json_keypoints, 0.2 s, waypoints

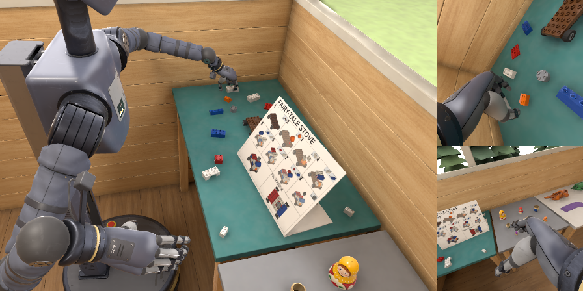R 259 -441 1142, 30 64 -71, 90 -43 0, 96, tips 15 -12 123, 21 106 124, 4 106 125, -13 107 122, -28 104 102. L 517 559 854, 1 24 -97, -100 1 -1, 30, tips 14 -16 125, 15 -78 126, 7 -44 74, -10 -40 66, -21 -39 60. Base. Camera 324 -821 1723, 9 74 -67, 100 -7 5
{"right": {"points": [223.6, -517.8, 1227.0, 207.0, -416.4, 1142.1, 311.9, -465.8, 1141.7], "thumb": [14.9, -12.1, 123.1], "index": [21.1, 105.7, 124.2], "middle": [3.9, 106.3, 125.3], "ring": [-12.5, 106.7, 121.6], "little": [-28.1, 104.4, 102.2]}, "left": {"points": [515.9, 530.6, 971.0, 491.8, 559.3, 854.3, 542.0, 559.0, 854.6], "thumb": [14.3, -15.6, 124.8], "index": [14.7, -78.2, 125.9], "middle": [6.6, -43.5, 73.9], "ring": [-9.7, -40.2, 65.9], "little": [-21.5, -39.5, 59.8]}, "base": [0.0, 0.0, 0.000]}

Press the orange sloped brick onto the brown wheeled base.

{"right": {"points": [223.6, -518.0, 1226.9, 206.9, -416.5, 1142.1, 311.9, -465.9, 1141.6], "thumb": [14.9, -12.0, 123.1]}, "left": {"points": [518.0, 537.3, 972.3, 490.7, 553.7, 853.9, 540.6, 561.3, 854.2], "thumb": [14.4, -15.4, 124.8], "index": [14.8, -78.4, 125.9], "middle": [6.6, -43.6, 73.8], "ring": [-9.7, -40.1, 65.9], "little": [-21.1, -39.5, 59.0]}}
